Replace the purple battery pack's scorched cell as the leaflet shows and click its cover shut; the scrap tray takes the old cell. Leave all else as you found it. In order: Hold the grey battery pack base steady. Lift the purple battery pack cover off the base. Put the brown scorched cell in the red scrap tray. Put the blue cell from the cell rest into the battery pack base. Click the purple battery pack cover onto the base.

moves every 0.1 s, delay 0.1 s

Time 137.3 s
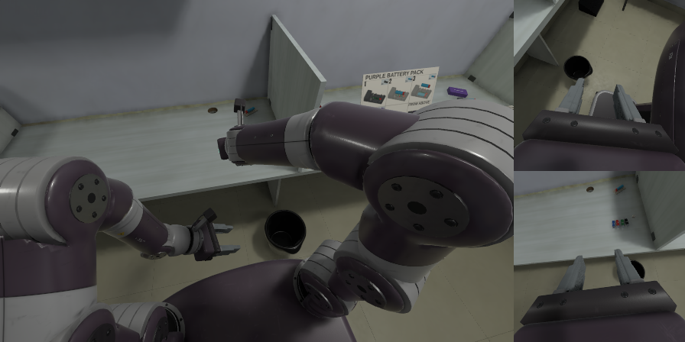C553 R485613356482571568597500526055e537536273 L484661306565571527539500408054e447552277

B501507498
B504502499
B512502499
B521504499
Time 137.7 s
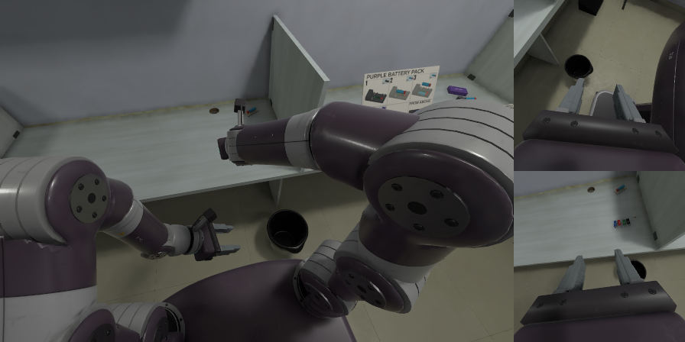C553 R484613356482570569597500526055e535536275 L483660307565571528539500408054e445552278

B530507498
B539509498
B546510497
B552512496
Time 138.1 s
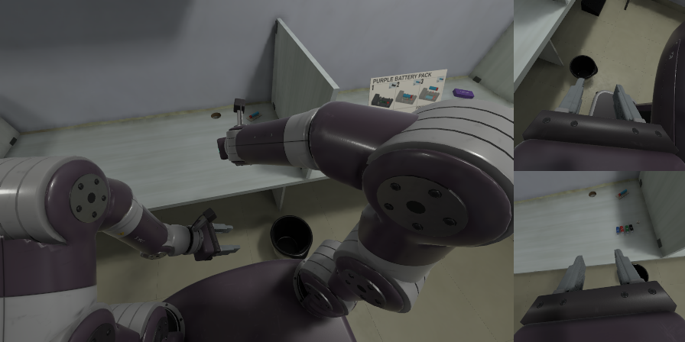C553 R485613356482571568597500526055e536536274 L483661306565571528539500408054e446552277

B558513496
B563514496
B566515495
B568516495
